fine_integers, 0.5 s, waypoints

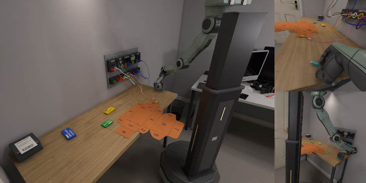R 495 137 3, -44 -6 -90, -13 99 0, 3, tips 22 40 129, 24 72 131, 8 52 90, -14 48 79. Base. Camera -739 787 689, 85 -26 -45, -30 -96 0
49526,13736,336,1753,-26741,396,311,2232,4006,12862,2436,7218,13060,764,5236,8972,-1355,4834,7946,0,0,0

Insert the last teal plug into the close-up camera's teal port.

49595,13704,-390,1745,-26749,408,28,2226,4356,12821,2438,6925,13059,724,5244,8930,-1357,4850,7896,4,1,2
